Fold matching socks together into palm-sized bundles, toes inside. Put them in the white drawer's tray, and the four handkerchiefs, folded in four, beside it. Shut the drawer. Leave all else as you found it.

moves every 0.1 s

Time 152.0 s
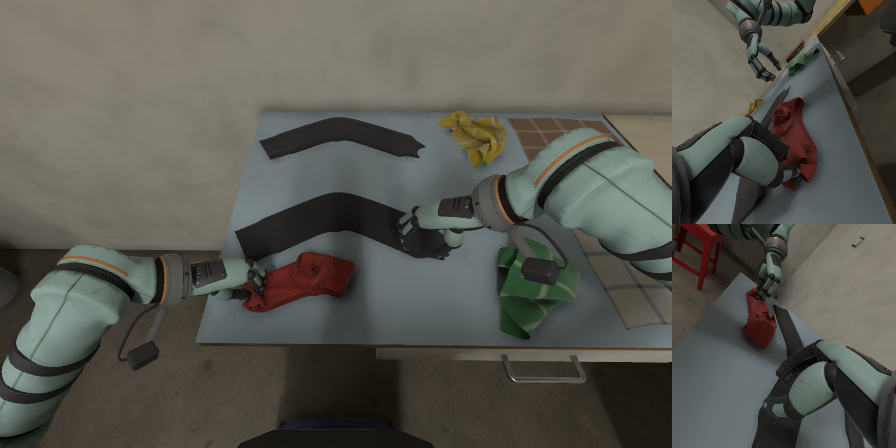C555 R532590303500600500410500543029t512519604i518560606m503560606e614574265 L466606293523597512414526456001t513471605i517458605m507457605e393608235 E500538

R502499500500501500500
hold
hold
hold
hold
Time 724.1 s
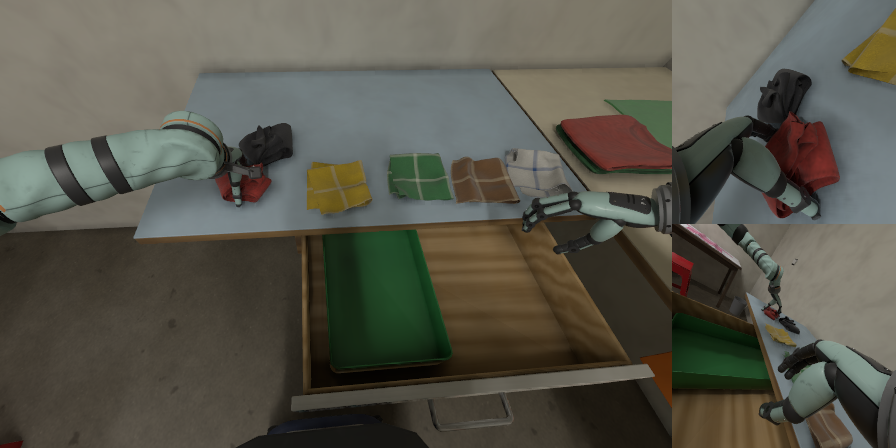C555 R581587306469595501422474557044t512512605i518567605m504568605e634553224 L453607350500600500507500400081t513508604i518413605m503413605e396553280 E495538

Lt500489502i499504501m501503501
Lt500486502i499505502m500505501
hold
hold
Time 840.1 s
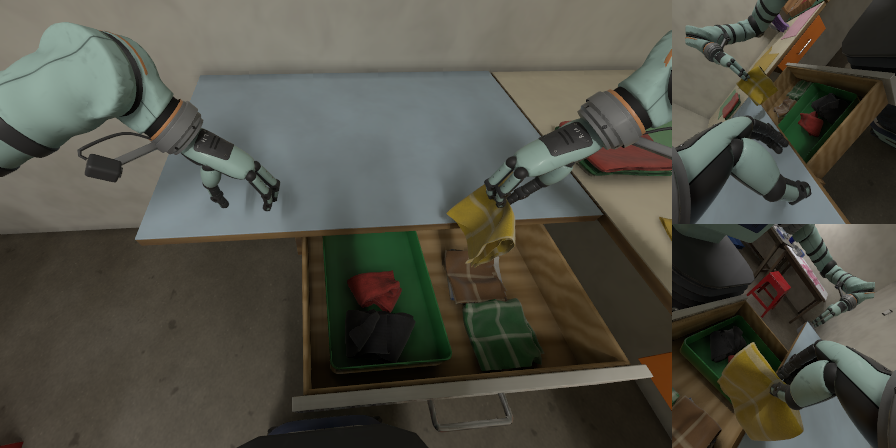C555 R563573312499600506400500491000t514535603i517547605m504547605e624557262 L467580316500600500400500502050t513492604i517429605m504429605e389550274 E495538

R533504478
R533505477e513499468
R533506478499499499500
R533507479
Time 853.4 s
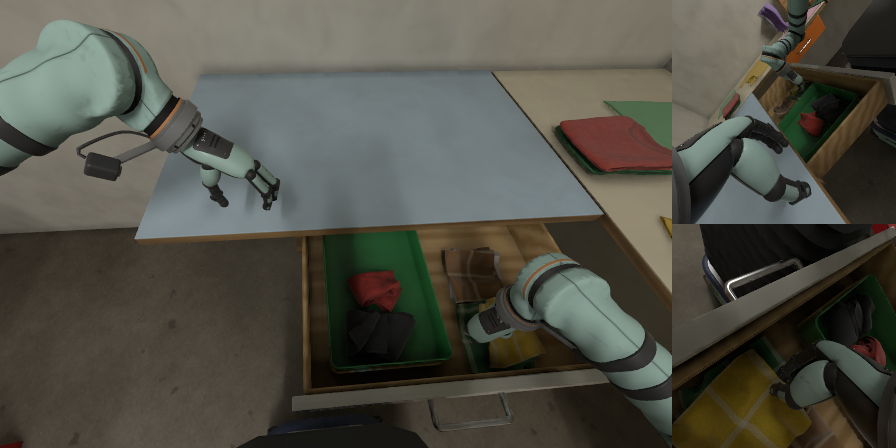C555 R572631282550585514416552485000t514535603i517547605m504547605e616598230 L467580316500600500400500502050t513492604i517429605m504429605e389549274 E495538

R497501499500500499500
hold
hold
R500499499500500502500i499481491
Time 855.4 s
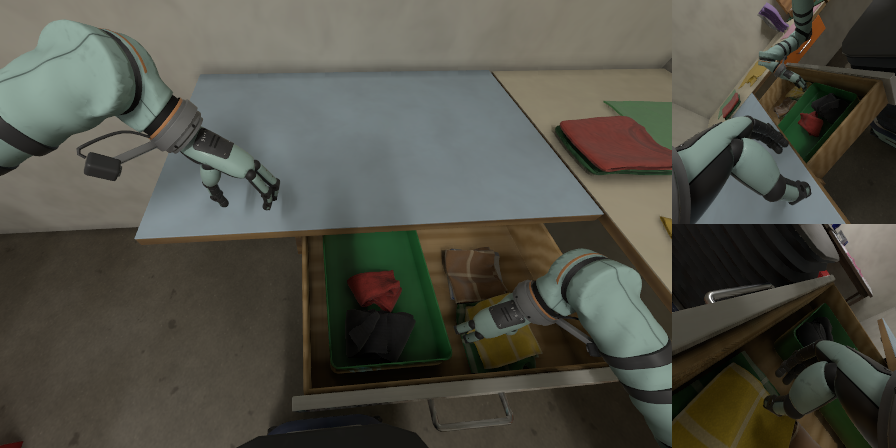C555 R567630282512599508402513483026t513520605i518559605m503559605e612603222 L467580316500600500400500502050t513492604i517429605m504429605e389549274 E495538

R499490499499500507500t500499500e499500500
R501485498499500506500e503497503
R501481498499500505500e508492505
R501477499499500504500e511489507
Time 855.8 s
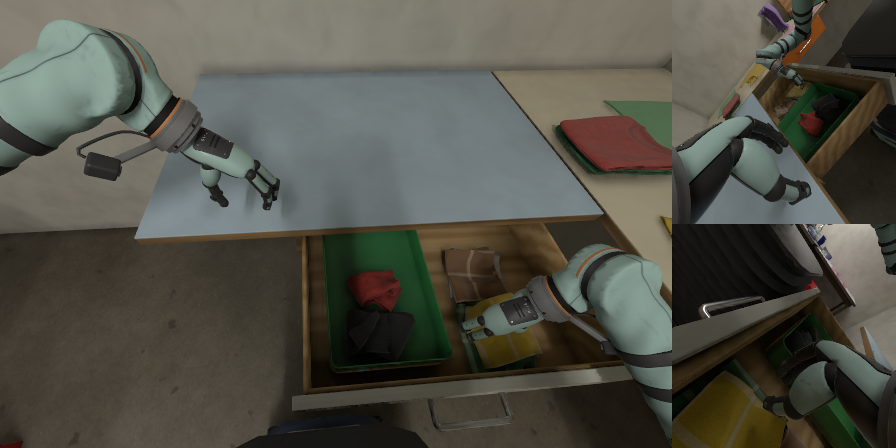C555 R567624281502600506402503482028t512519605i518560605m503560605e614601222 L467580316500600500400500502050t513492604i517429605m504429605e389549275 E495538

R502475499499501504500
R504474501499502504500
R507473504499503503500
R512473507500503503500
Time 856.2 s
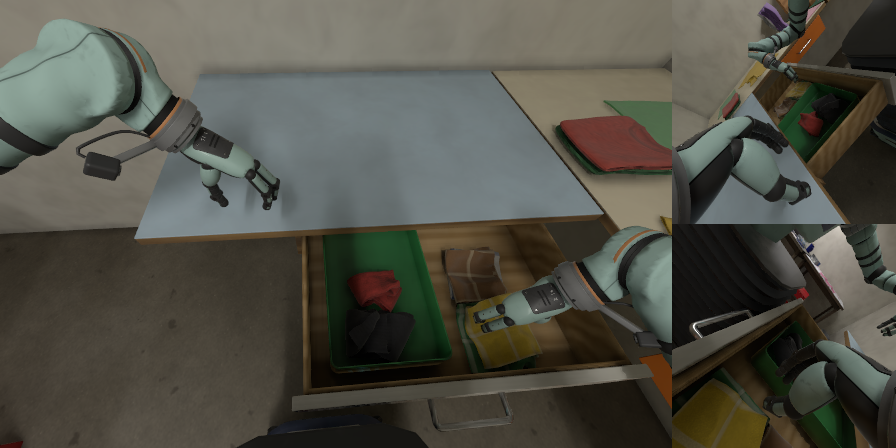C555 R569613282497600505401498485028t512519605i518560605m503560605e620594224 L467580316500600500400500502050t513492604i517429605m504429605e389549274 E495538

R515474510500503503500e509485508
R517477511500504502500e508487508
R518479511501504501500t500502500i500499500m500499500e508487507
R522480513502504500500t500501500e508486506
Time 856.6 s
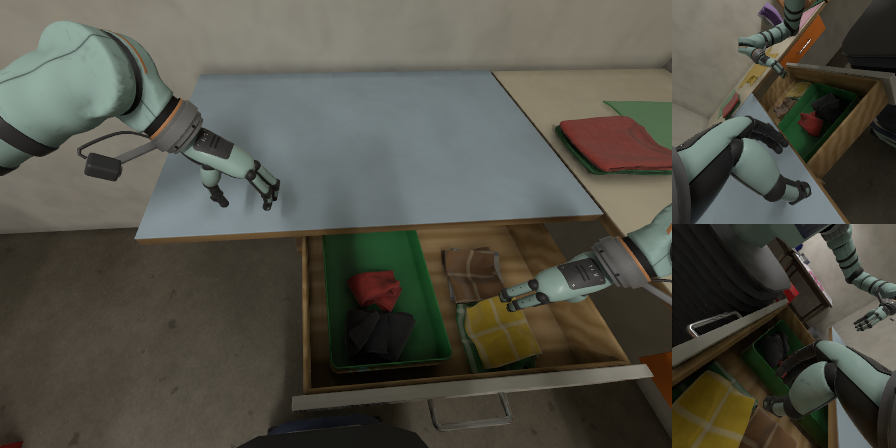C555 R576603287494600506401495491028t512519605i518559605m503559605e624587227 L467580316500600500400500502050t513492604i517429605m504429605e389549275 E495538

R527480515503504500500e507485506
R530481516503504500500t500505499i500497499m500498499e506486507
R531482517503504500500t500502500i500498500m500498500e506487508
R529484516503504500500t500504499i500497499e505488509
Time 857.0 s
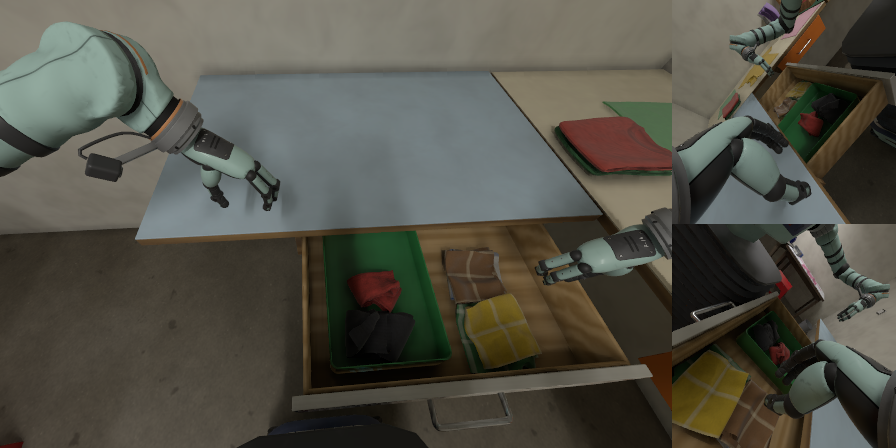C555 R589596295494599510400494497022t513523604i518557605m503558605e627581229 L467580316500600500400500502050t513492604i517429605m504429605e389550275 E495538

R526487514503504499500t500500501i500499500m500499500e504490508
R520490510502503499500t500502500e502493507
R512493506502502500500t501506498i500497499m500498499
R505495502t500501499i500501500m500499500
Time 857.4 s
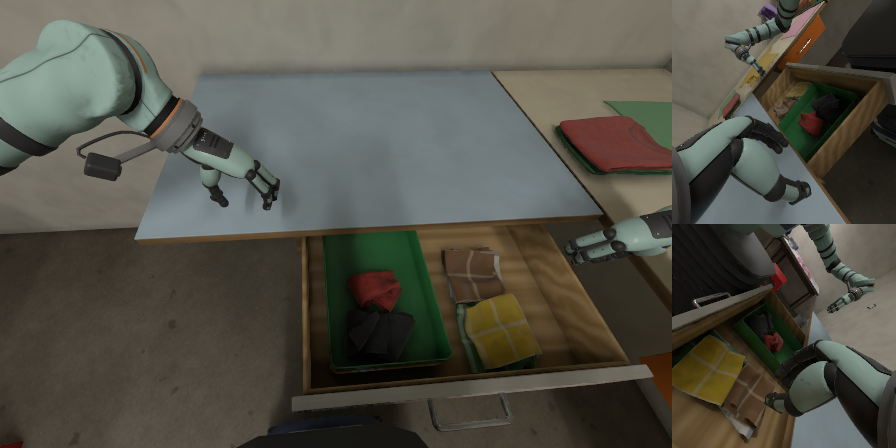C555 R598591300494599513400494501019t513525604i518556605m503556605e628578231 L467580316500600500400500502050t513492604i517429605m504429605e388549274 E495538

R501497500501501499500t500498500i500500501
hold
hold
L504500495500501500500t500498500i501502500m500502500
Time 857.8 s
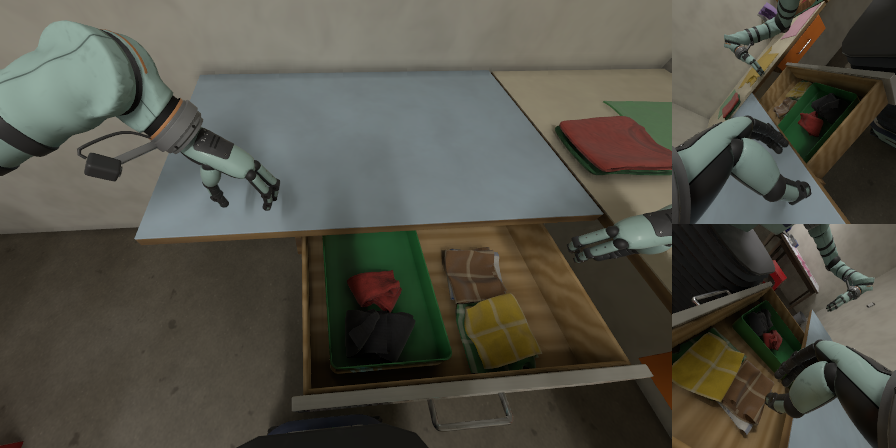C555 R599591300495599514400494502020t513523604i518556606m503556605e628578231 L467580316500600500400500502050t513492604i517429605m504429605e389549274 E495538

L511502491500503500500t500494500i500504500
L519504486500504500500t500498500i500503500
L526507481500504500500t500496500i500503500m500501500
L530509478500505500500t501486498i500509499m500506499
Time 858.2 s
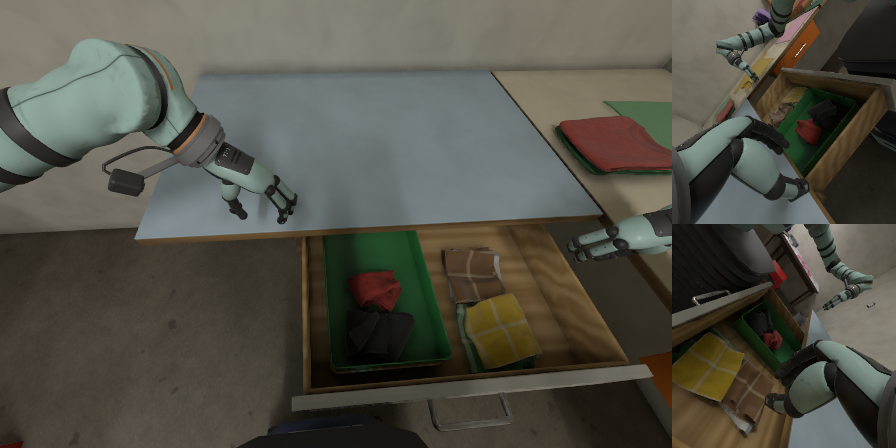C555 R599591300495599514400495502020t513523604i518556606m503556605e628578231 L476582311499600500400499507045t513489604i517432605m504431605e392551277 E495538

L533510476500506499500t500496500i500505500m500505500
L533511476500505499500t500498500m500505500
L531512477500505500500t499499500i500501500m500501500
L528513479500505500500t500491499i500506500m500502500
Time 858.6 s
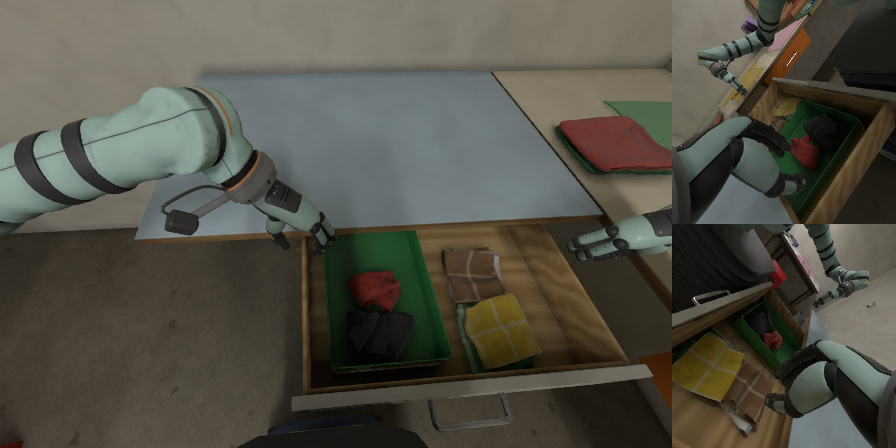C555 R599591300495599514400495502020t513523604i518556606m503556605e628578231 L490588301499600500401499515034t513483604i517437605m504436605e400555283 E495538

L524514482500504500500t499500500i500501500m500501500
L521516483500504500500t500495500i500504500m500504500
L521517483500504500500t500505501i500498500m500501500
L521519484501504500500m500501500
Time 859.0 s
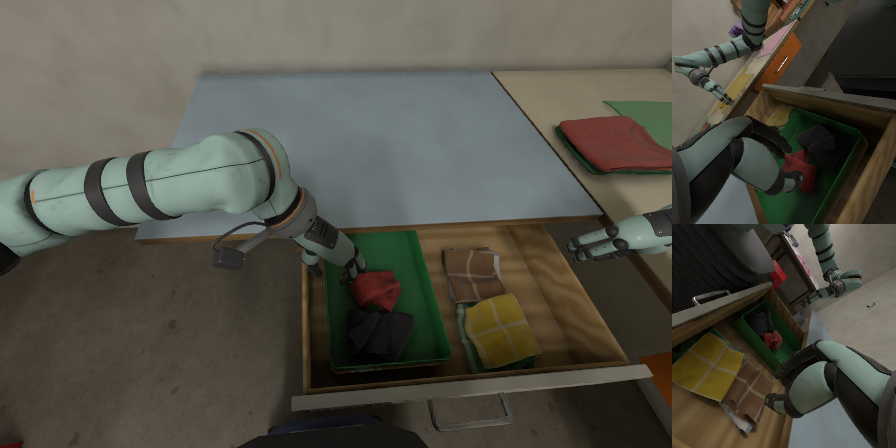C555 R599591300495599514400495502020t513523604i518556606m503556605e628578231 L500596293498600500402498522026t513479604i517441605m504439605e408560286 E495538

L521521485501504500500
L519522485500504500500
L517523486500504500500
L516523488501504501500e518521499
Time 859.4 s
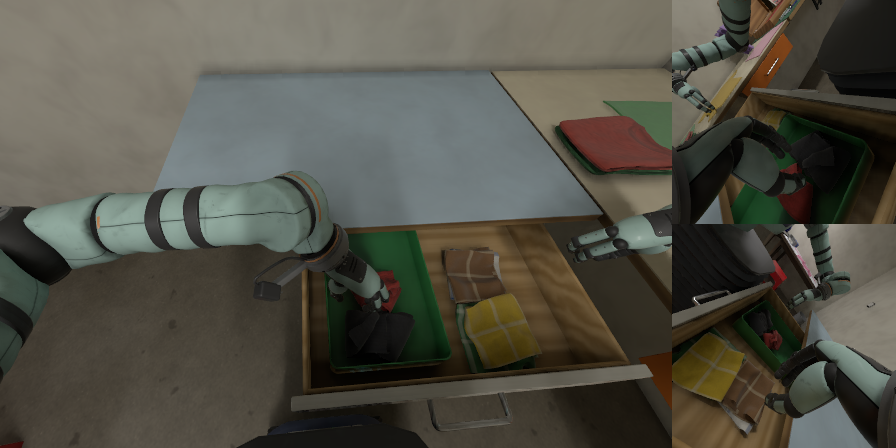C555 R599591300495599514400495502020t513523604i518556606m503556605e628578231 L509606287498600500404498528031t513482605i517439605m504438605e416568288 E495538

L514522489501503501500e516520498
L510520491500503500500
L507519494500502500500
L505518496
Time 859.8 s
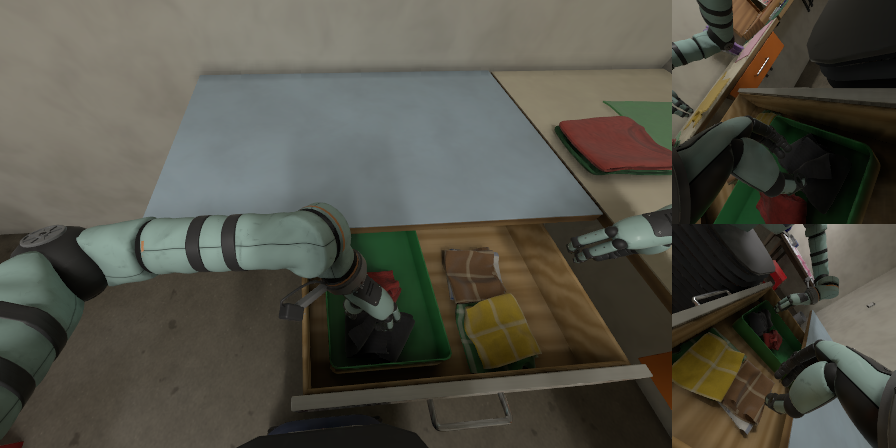C555 R598591300495599514400495502020t513523604i518556606m503556605e628578231 L514616284496600501405496532031t513482605i517439605m504438605e422575287 E495538

L502518497
L501517498
L501516498
L501512498
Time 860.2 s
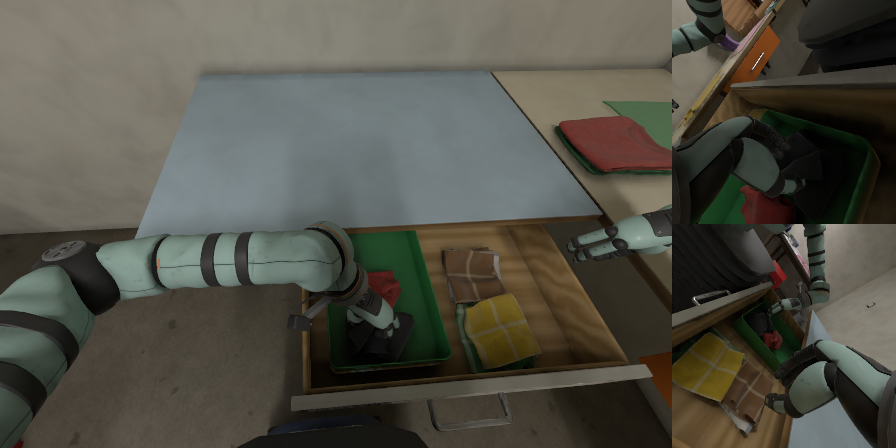C555 R598591300495599514400495502020t513523604i518556606m503556605e628578231 L516625283496600501405496532031t513483605i517439605m504438605e424581285 E495538

L500507499
hold
L499499499
hold
L500499499500501500500
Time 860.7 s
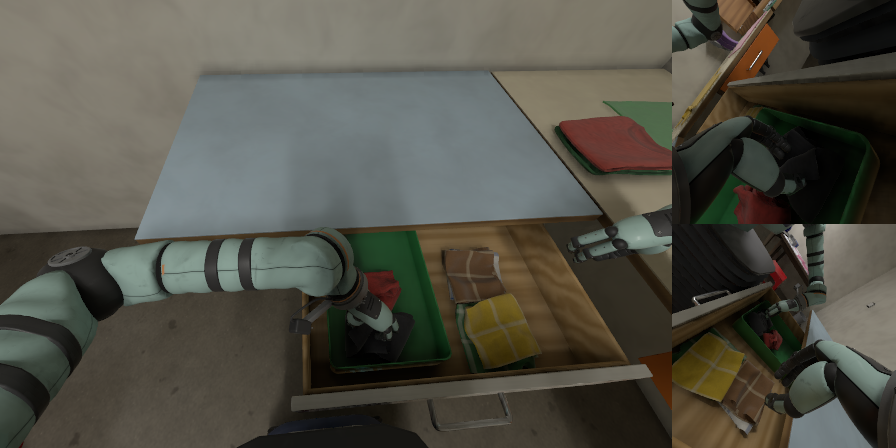C555 R598591300495599514400495502020t513523604i518556606m503556605e628578231 L516627283496600501405496532031t513482605i517439605m504438605e424582284 E495538

hold
hold
L499501499
L499504499
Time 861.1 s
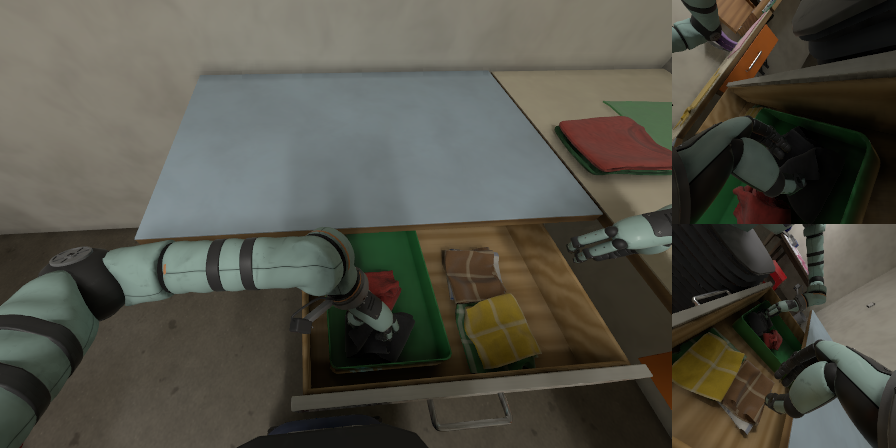C555 R598591300495599514400495502020t513523604i518556606m503556605e628578231 L516628283496600501406496533031t513482605i517439605m504438605e424582284 E495538

L499507499
L499508499
L499507499
L499505499
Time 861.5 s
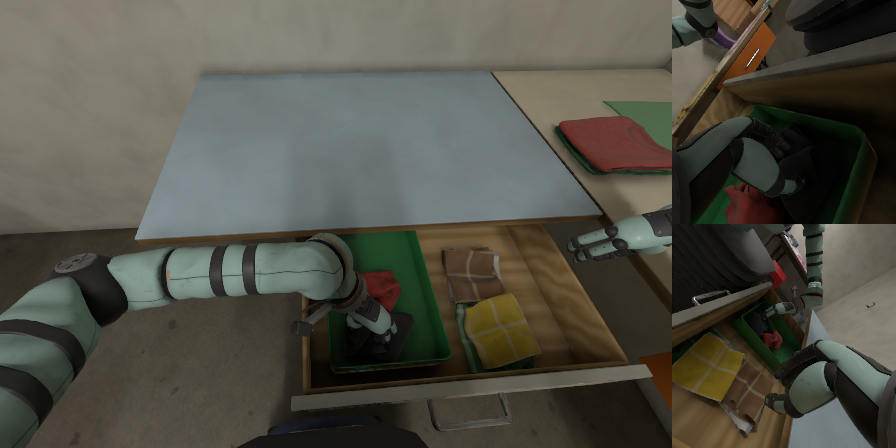C555 R598591300495599514400495502020t513523604i518556606m503556605e628578231 L516631283496600501406496533031t513482605i517439605m504438605e424584283 E495538

L499502499
L500500499
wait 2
Lt500499500i500501500m500502500
Lt500496499m500501500
Lt500498500
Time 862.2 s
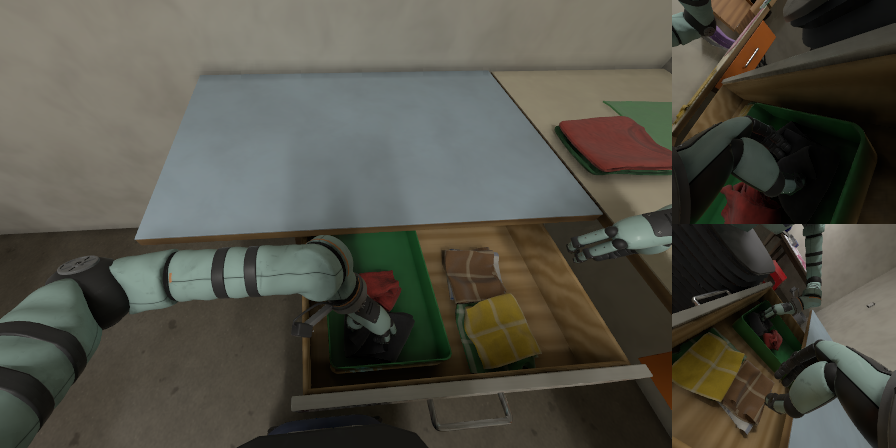C555 R598591300495599514400495502020t513523604i518556606m503556605e628578231 L516632283496600501406496533029t513481604i517440605m504440605e424585282 E495538

Lt500498500
Lt500492499i500505500m500502500
Lt500499500i500503500m500503500
Lt500494499i500504500
Lt500502500i500500501m500501500
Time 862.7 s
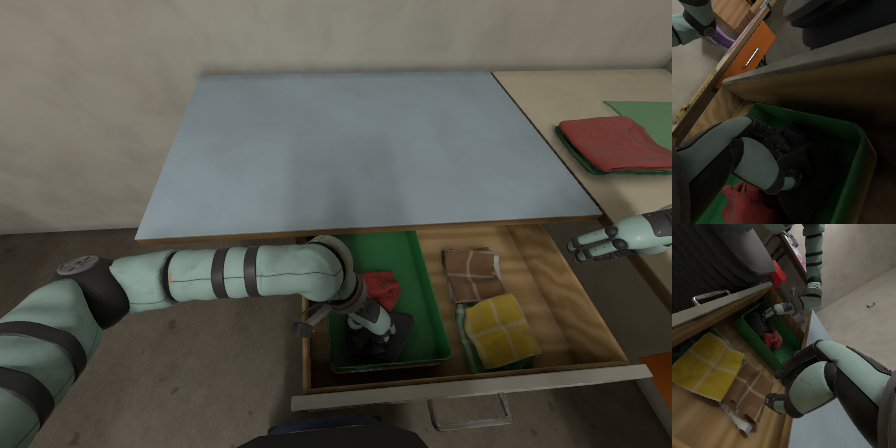C555 R598591300495599514400495502020t513523604i518556606m503556605e628578231 L516632283496600501406496533021t513476604i517443605m504442605e424585282 E495538

Lt500500501i500501500m500501500
Lt500500501
Lt500494499i500504499m500502500
Lt500498500i500503500m500504500
Lt500495499i500503500m500501500
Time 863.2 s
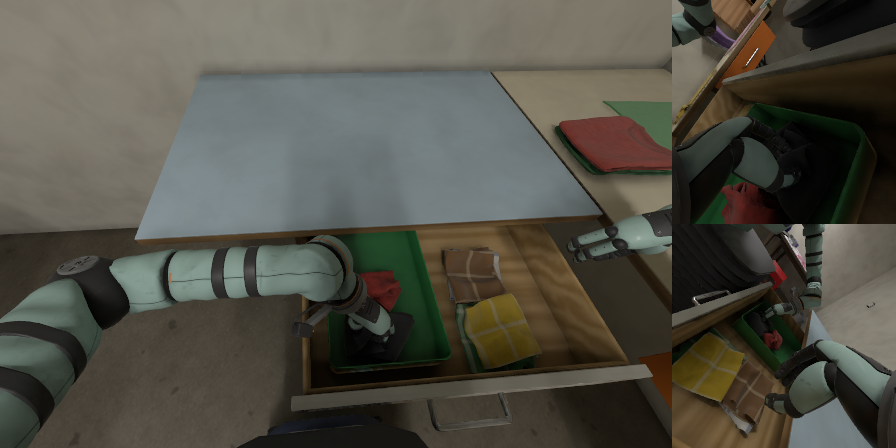C555 R598591300495599514400495502020t513523604i518556606m503556605e628578231 L516632283496600501406496533016t513474604i517446605m504445605e424585282 E495538

Lt501489497i500506498m500503499
Lt502482494i500511496m500505498
Lt502483493i500511496m500506498
Lt501488495
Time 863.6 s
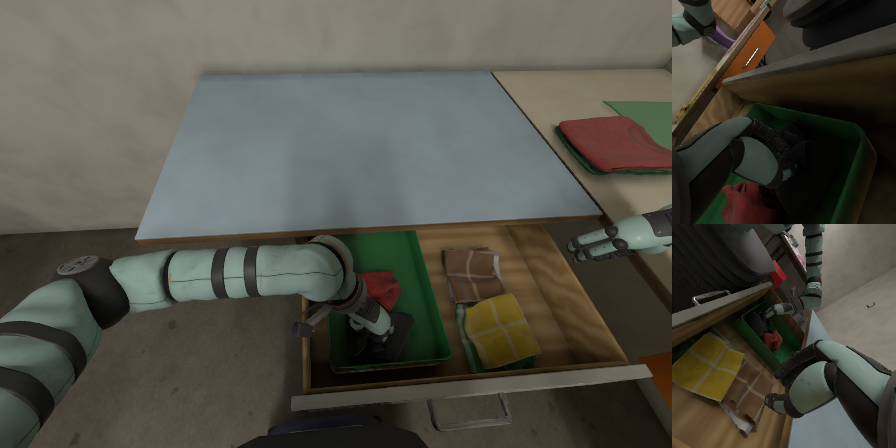C555 R598591300495599514400495502020t513523604i518556606m503556605e628578231 L516632283496600501406496533002t514465602i518451603m504449603e424585282 E495538

Lm500503499
hold
Lt501489496i499509498m500503500
Li499509497
Lt501488495i499510497
Lt501487495i499511496m500504499
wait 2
Lt501486494
hold
Li500512496m500504499
L500497499501499501500
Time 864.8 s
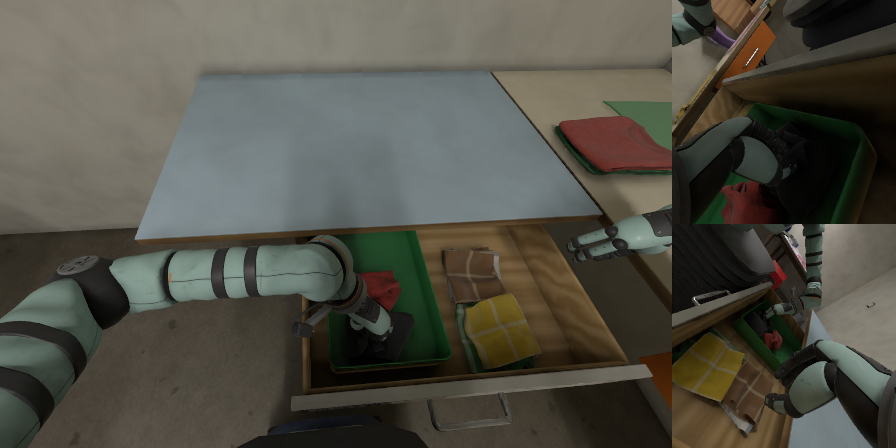C555 R598591300495599514400495502020t513523604i518556606m503556605e628578231 L516632283496600501406496533000t513464602i517451605m504452604e424585282 E495538

L501494499501498502500
L502491500501497503500t502485494m500504498
L503490500502496504500i500512495
L505490499502496505500
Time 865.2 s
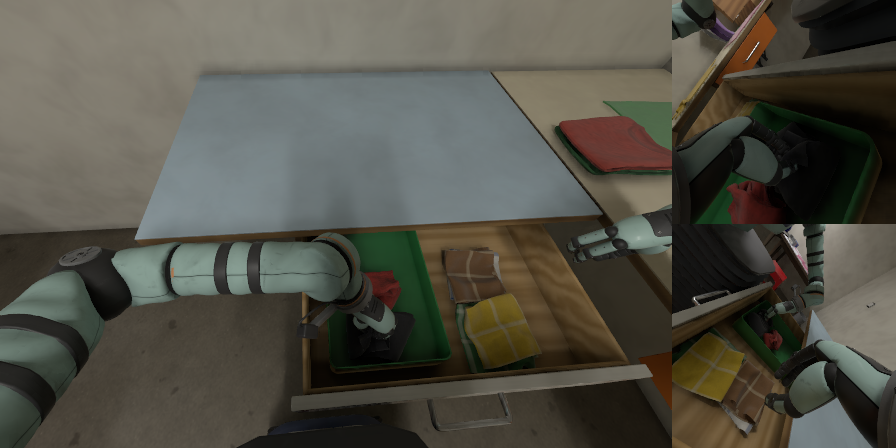C555 R599591300495599514400495502020t513523604i518556606m503556605e628578231 L517629283492600503405491528000t513464603i517452605m503452604e426582285 E495538

L506491499501496505500
L506493499501496505500
L507493499501497505500i500513495
L507494499502496505500
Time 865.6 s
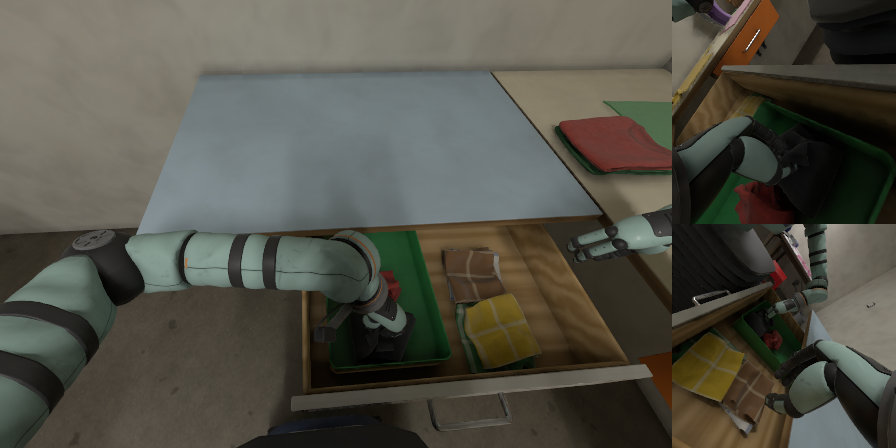C555 R598591300495599514400495502020t513523604i518556606m503556605e628578231 L520627283483599504404483523000t513464603i517452605m503452604e432577288 E495538

L508495499502496505500t502484493
L509497499501497505500m500504498
L510498499501497505500
L510498500501496505500
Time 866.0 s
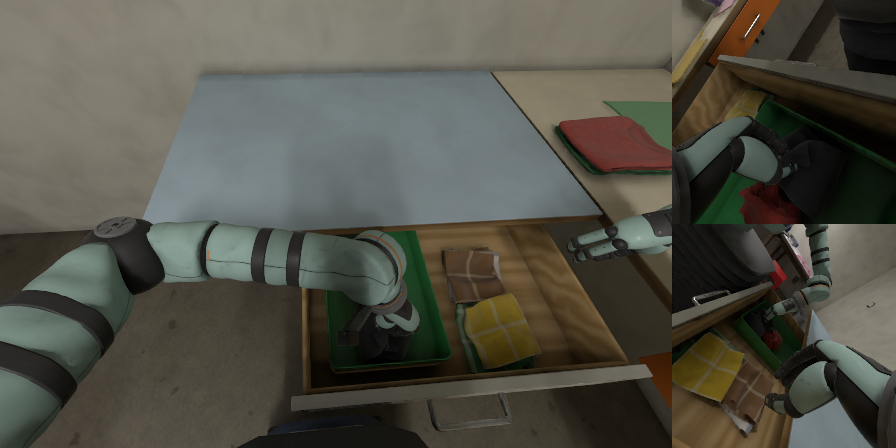C555 R598591300495599514400495502020t513523604i518556606m503556605e628578231 L524626283475597504405475517000t514464603i517452605m503452604e440573290 E495538

L510499500501496505500
L508500499501497504500
L506499499501498503500
L503499499501498502500
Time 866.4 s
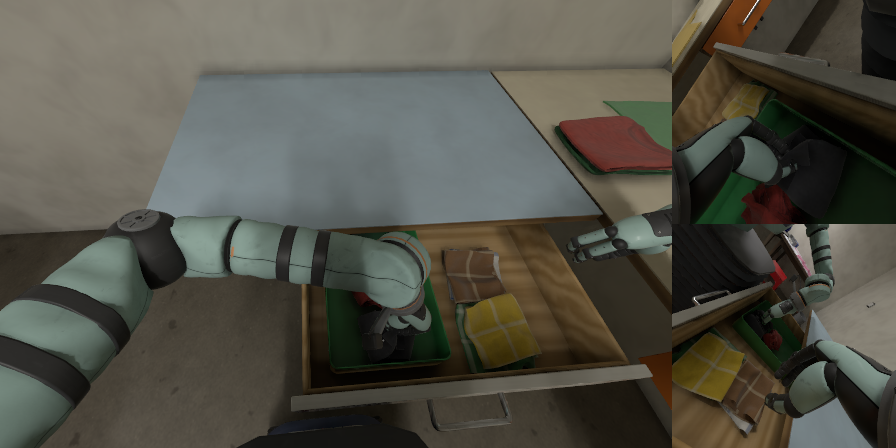C555 R598591300495599514400495502020t513523604i518556606m503556605e628578231 L527626283469595504406468512000t514464603i517452605m503452604e447571290 E495538

hold
hold
hold
L502499500500500501500
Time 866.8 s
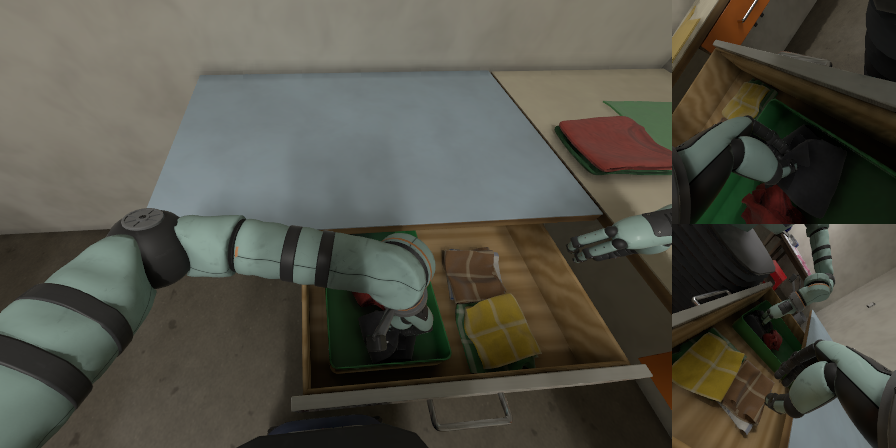C555 R598591300495599514400495502020t513523604i518556606m503556605e628578231 L528626283468595504406467511000t514464603i517452605m503452604e447571290 E495538

L504499500500499502500
L506500500500498503500
L508501500501498503500
L508501500501498502500
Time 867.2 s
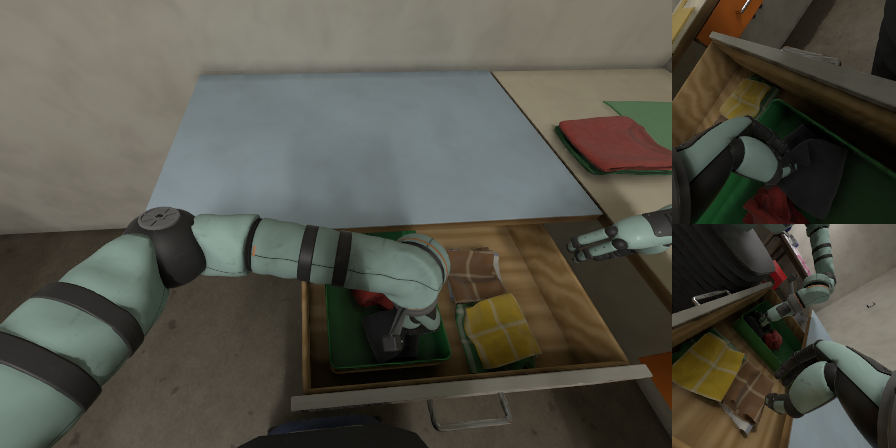C555 R598591300495599514400495502020t513523604i518556606m503556605e628578231 L531627284463593503407463508000t514464603i517452605m503452604e452569290 E495538

L507502500
L506503500500499500500
L506504499500499500500
L505504500
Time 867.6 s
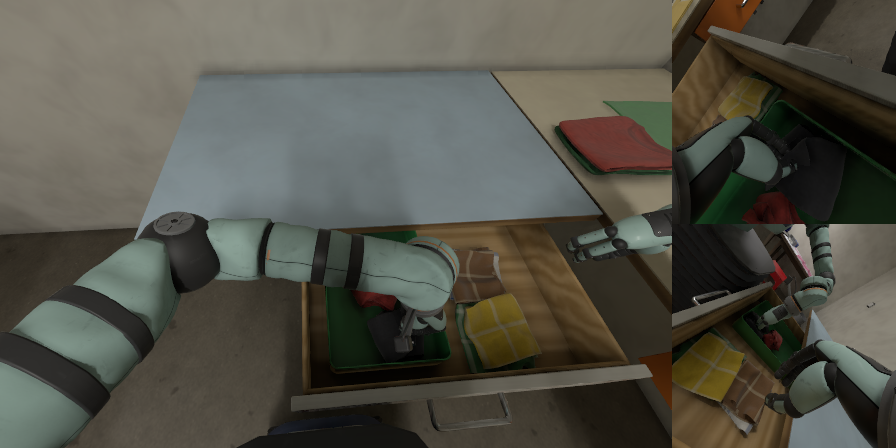C555 R598591300495599514400495502020t513523604i518556606m503556605e628578231 L534629284463593503408462507000t514464603i517452605m503452604e456570289 E495538

L503503500500499500500
L501501499
hold
hold
L499498499500500499500t501486494i500512495
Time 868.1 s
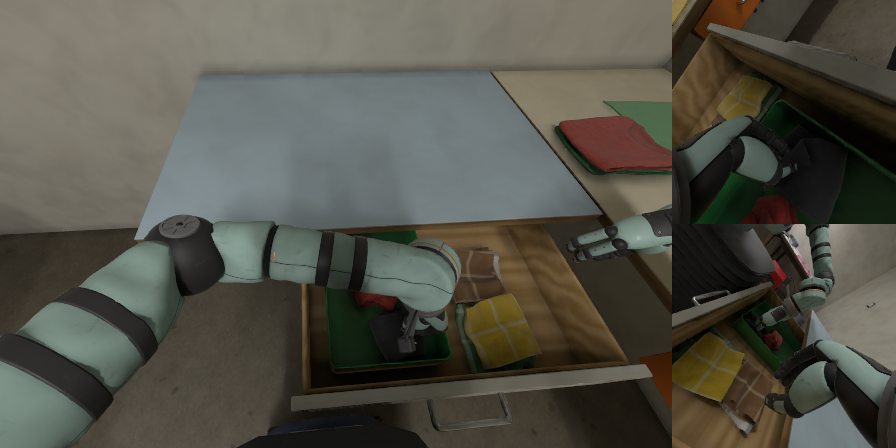C555 R598591300495599514400495502020t513523604i518556606m503556605e628578231 L535630284462593502408462506000t514464603i517452605m503452604e457571288 E495538

L499498499500500498500t501488495i500511496m501503499
L499499499500500497500t500492497i500508497m501502499
L499499499500500497500t499501500i499502499m500499500
L500498500500500496500t499507501i499498500m500497501
